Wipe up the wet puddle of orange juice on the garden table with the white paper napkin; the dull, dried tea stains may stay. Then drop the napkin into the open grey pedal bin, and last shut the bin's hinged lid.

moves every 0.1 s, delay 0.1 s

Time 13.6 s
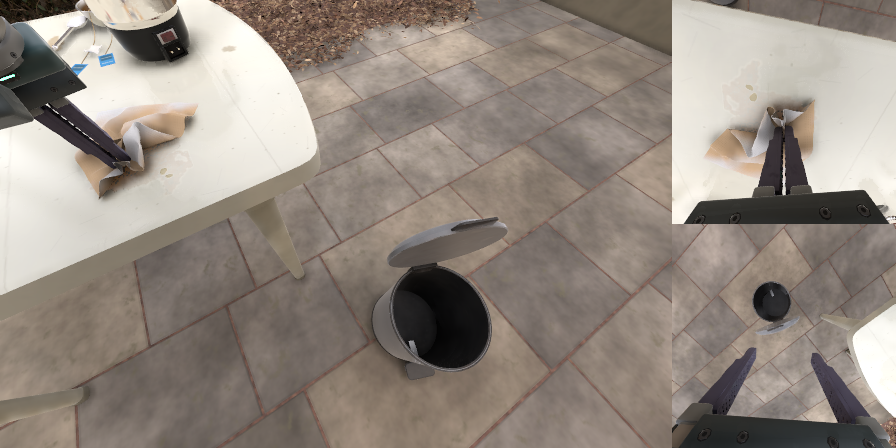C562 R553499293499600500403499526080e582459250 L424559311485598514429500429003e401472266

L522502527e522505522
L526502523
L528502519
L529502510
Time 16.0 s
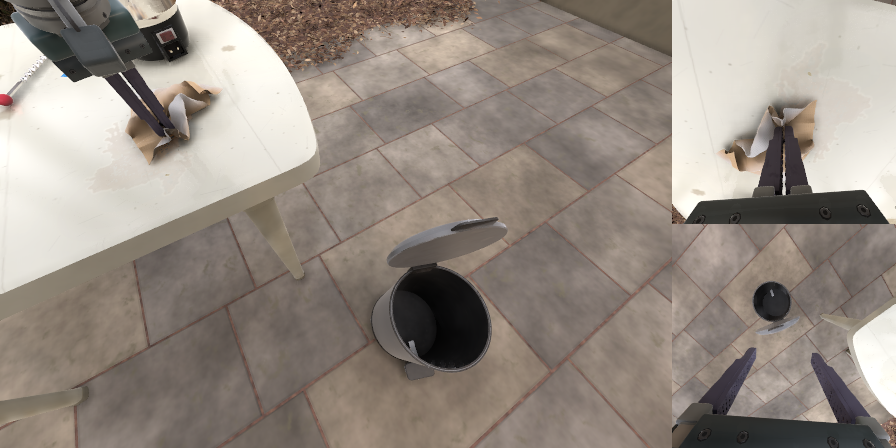C562 R553499293500600500403500526080e582458250 L436556325485598515429500429003e412473277

L519466511500505500500
L525467505500510500500
L528474499500515500500
L532480495500518500500
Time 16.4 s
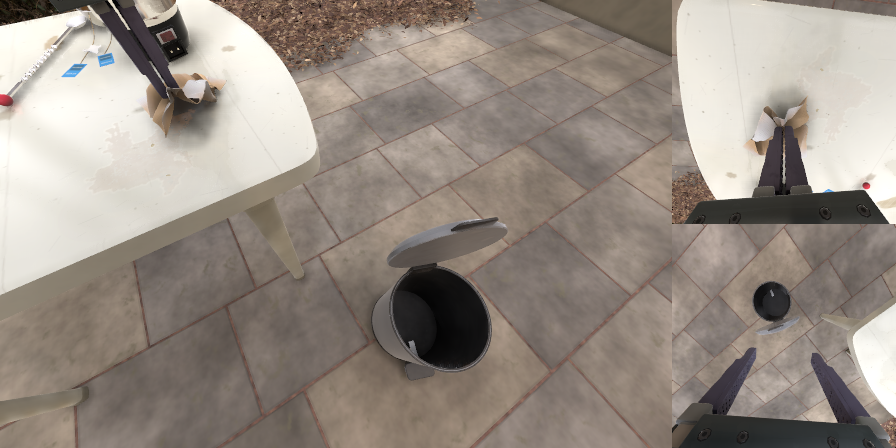C562 R553499293500600500403499526080e582458250 L444545327487598516423500437003e414470279

L532483493500519500500
L532484492500520500500
L532484492500520500500
L532484492500520500500e511490507
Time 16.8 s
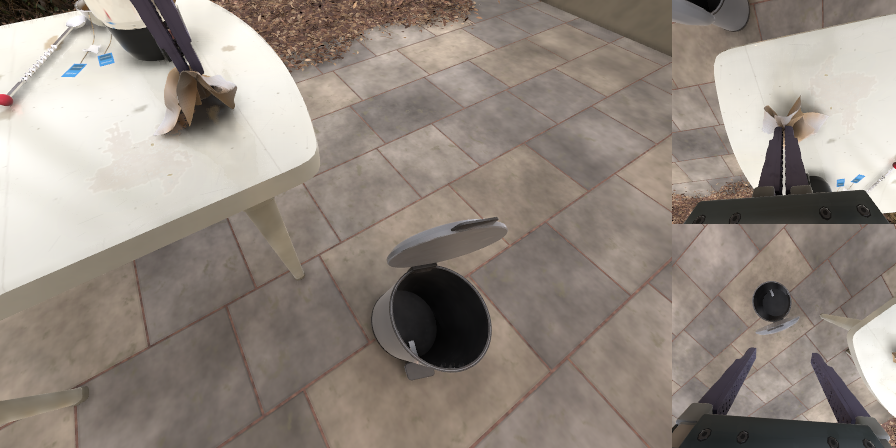C562 R553499293500600500403500526080e582458250 L459537324492598520407500463003e418467282

L532484492499520500500
L530484493499519500500
L529485493500518500500
L525487494500515499500
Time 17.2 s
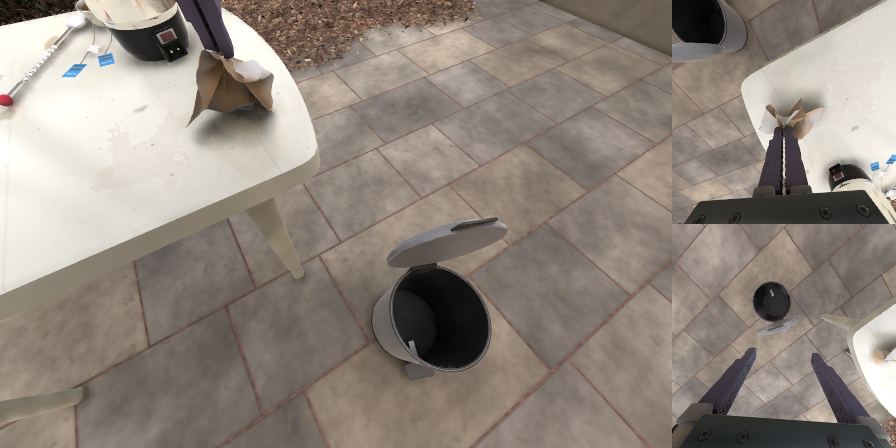C562 R553499293500600500403500526080e582459250 L471530321497598521401500489003e423464285

L518491495500511500500
L510495497500506500500
hold
hold
